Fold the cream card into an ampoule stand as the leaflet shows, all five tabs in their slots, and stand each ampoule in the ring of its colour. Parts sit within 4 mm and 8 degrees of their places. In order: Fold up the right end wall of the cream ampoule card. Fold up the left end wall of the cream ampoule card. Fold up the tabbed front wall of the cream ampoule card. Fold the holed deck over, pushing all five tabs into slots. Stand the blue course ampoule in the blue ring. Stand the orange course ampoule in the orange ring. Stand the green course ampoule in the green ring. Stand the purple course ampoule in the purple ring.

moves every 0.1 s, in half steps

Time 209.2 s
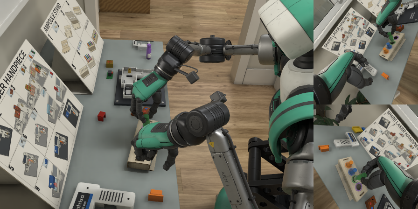C540 R501653419500600500412500453009t515533624i525558626m506555625r490543555l478542551e559639500 L508640365500600500584500446044t515483624i524424626m506424626r490460566l478461559e569647303

hold
R500502502496500502500
R500506504492500507500
R500510504
R500512502
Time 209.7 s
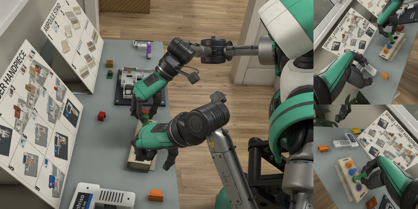C540 R501654420497600496412496453009t515533624i525558626m506555625r490543555l478542551e561641502 L508640365500600500584500446044t515483624i524424626m506424626r490460566l478461559e569647303

R500512500
R500512500
R500512500
R500510502
